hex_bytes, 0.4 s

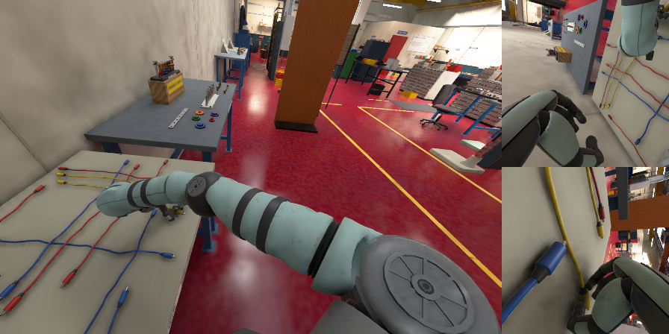R -194 533 359, 55 82 -16, 28 -1 96, 12, tips 14 22 90, 14 57 91, 6 36 63. L -432 224 153, -57 82 -2, 3 0 -100, 12, tips 14 -22 91, 14 -57 92, 5 -36 63. Base. Head -38 31. Camera 533, 7 63 78, 99 -11 0

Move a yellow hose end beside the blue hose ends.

7EC8067F0800800800EEF8018378028137B3804800800800800800800800800800D9A800800800800800800800800800800800800800800
